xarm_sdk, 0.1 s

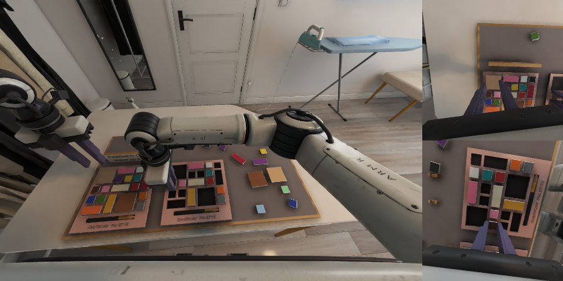R 347 135 836, 0 0 -100, -100 -8 0, 24. L 393 387 904, 0 0 -100, 25 -97 0, 36. Base. Head 0 50. Camera 147 0 1304, 64 0 -77, 0 -100 0
right.set_servo_cartesian([347.1, 135.2, 836.2, -179.9, 0.1, -85.5])
right.set_gripper_position(160)
left.set_servo_cartesian([393.2, 386.6, 904.1, 179.8, 0.1, 14.7])
left.set_gripper_position(240)
base.move(0.0, 0.0, 0.0)
head.move(0.0, 49.9)

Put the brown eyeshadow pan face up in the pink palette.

right.set_gripper_position(263)
